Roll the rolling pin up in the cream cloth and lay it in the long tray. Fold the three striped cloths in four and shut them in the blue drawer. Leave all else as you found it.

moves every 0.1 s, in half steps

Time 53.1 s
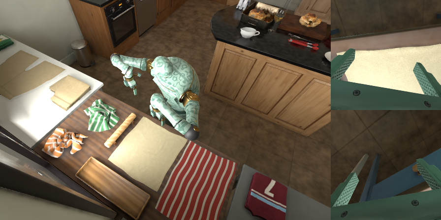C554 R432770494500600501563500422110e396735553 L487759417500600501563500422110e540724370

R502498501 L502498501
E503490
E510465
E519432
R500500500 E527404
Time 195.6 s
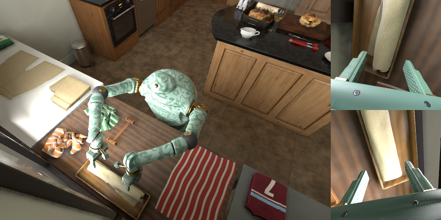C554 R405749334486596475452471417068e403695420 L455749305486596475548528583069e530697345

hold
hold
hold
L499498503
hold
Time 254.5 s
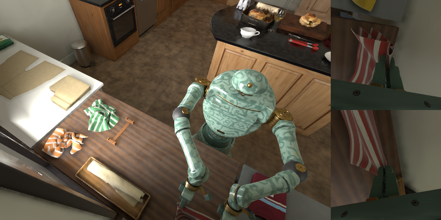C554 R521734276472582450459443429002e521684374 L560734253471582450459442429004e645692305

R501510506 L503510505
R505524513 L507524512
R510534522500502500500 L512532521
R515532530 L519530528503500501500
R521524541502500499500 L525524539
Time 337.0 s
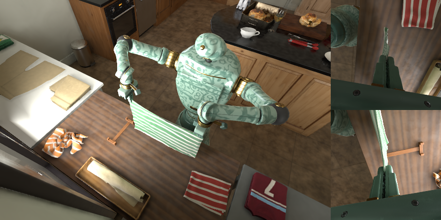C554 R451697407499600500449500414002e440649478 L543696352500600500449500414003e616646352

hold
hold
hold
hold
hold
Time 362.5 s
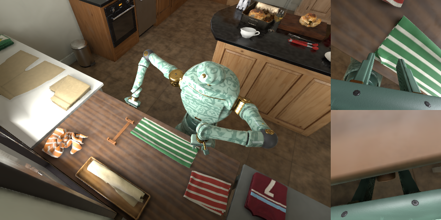C554 R429805459472585455414499551042e469711534 L550744355500600499401500510042e621684341

R500500500500500500489
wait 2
R499498501500500500490
R499498501500500500490
R499498501500500500490
hold
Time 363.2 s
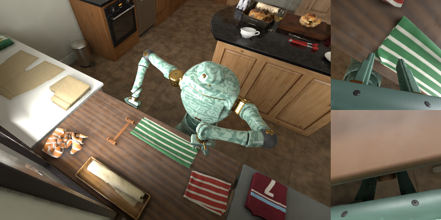C554 R429805459473585455414500551035e469711533 L550744354500600499401500510042e621684341

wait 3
R501500507
R508500517
R514500530
R523500544
R527500548
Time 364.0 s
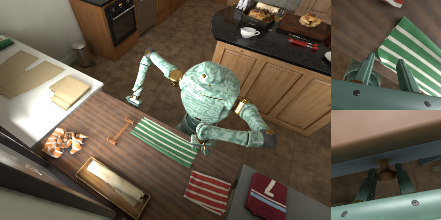C554 R432805464472584454414500551035e472710536 L550744354500600500401500510042e622684341

R529500550
R529500550
R529502550
R527502548
R529502549
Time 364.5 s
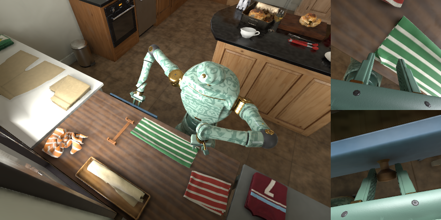C554 R438805475472584453414500551035e479705541 L550744354500600500401500510042e621684341

R529502549
R529502549
R529502549
R529502549
R529502549
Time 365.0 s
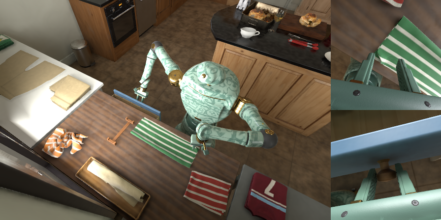C554 R445804485472584453414500551035e485699543 L550744354500600500401500510042e621684341

R530504548
R530504548
R530504548
R532504550
R532502550506500497500
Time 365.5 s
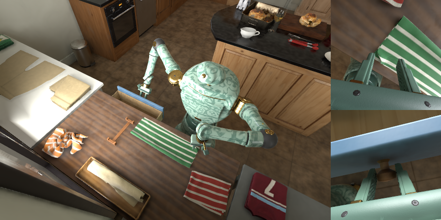C554 R451804496472584453414500551035e489693543 L550744354500600500401500510042e621684341

R532502550
R529502547
R528502542
R522502534
R515502522
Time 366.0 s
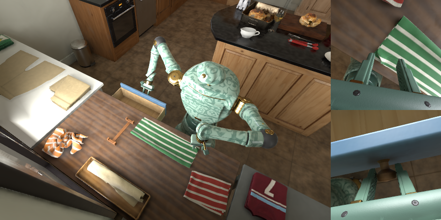C554 R456804505473584454414500551035e490689542 L550744354500600499401500510042e621684341

R511502512
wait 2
E493499
R507502507 E471494
E439486
E405478
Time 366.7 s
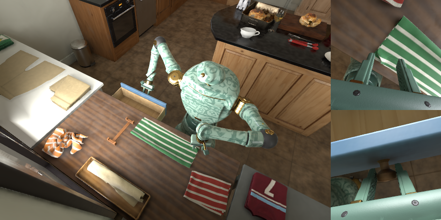C554 R456804505472585454414499551035e491689543 L550744354500600500401500510042e621684341

E378472
E362469
E362470
E376473
E404479
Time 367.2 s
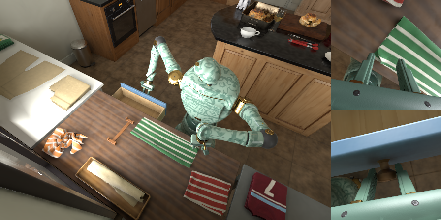C554 R456804505472585454414499551035e491689543 L550744354500600500401500510042e621684341

E440486
hold
hold
hold
hold
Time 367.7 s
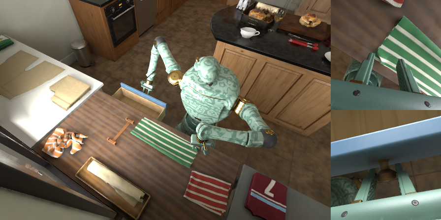C554 R456804506473585454414499551035e491689543 L550744354500600500401500510042e621684341

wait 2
R507502507
R510502511
R512502514
R513502516502500498500
R513502518
